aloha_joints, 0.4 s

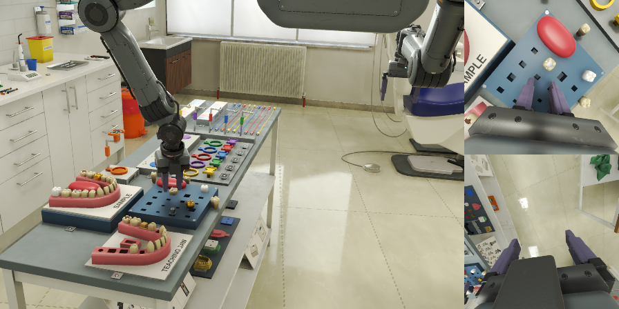R joints 32 -2 -4 69 2 -101 2, 605 -213 305, 0 0 -100, 0 -100 0, 94. L joints -10 70 -64 98 0 -33 -68, 177 446 77, 23 12 -97, 52 -85 2, 31. Torso joints 786. Base. Camera -1032 -28 690, 91 22 -37, 24 -97 3
[-0.179, 1.216, -1.122, 1.714, 0.005, -0.584, -1.184, 0.33, 0.557, -0.029, -0.061, 1.210, 0.036, -1.768, 0.032, 1.00, 0.786, 0.000, 0.000, 0.000]

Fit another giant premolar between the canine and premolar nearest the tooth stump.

[0.015, 1.169, -1.121, 1.570, -0.091, -0.399, -1.589, 0.33, 0.557, -0.029, -0.061, 1.210, 0.036, -1.768, 0.032, 1.00, 0.786, 0.000, 0.000, 0.000]
